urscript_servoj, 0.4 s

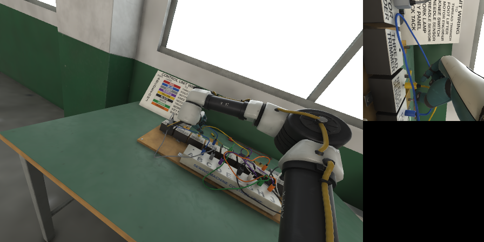R joints 16 125 95 -124 83 -135, 472 -627 111, -41 -66 -63, 74 -64 19, 11, tips 15 28 124, 15 65 125, 6 43 74, -10 41 65, -22 39 59. Torso joints 54. Base. Head -52 10. Camera 266 -78 373, 48 -78 -41, -72 -61 33
servoj([0.2856, 2.1757, 1.6621, -2.1710, 1.4454, -2.3615])
rq_move(225)
set_thumb([0.015, 0.028, 0.124])
set_index([0.015, 0.065, 0.125])
set_middle([0.006, 0.043, 0.074])
set_ring([-0.010, 0.041, 0.065])
set_little([-0.022, 0.039, 0.059])
set_torso([0.054])
set_base([0.000, 0.000, 0.0000])
set_head([-0.9137, 0.1690])

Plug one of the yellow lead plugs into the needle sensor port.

servoj([0.2829, 2.1661, 1.6582, -2.1807, 1.4436, -2.3630])
rq_move(243)
set_thumb([0.015, 0.033, 0.124])
set_index([0.015, 0.061, 0.125])
set_ring([-0.010, 0.040, 0.066])
set_little([-0.021, 0.039, 0.060])
set_base([0.000, 0.000, -0.0001])
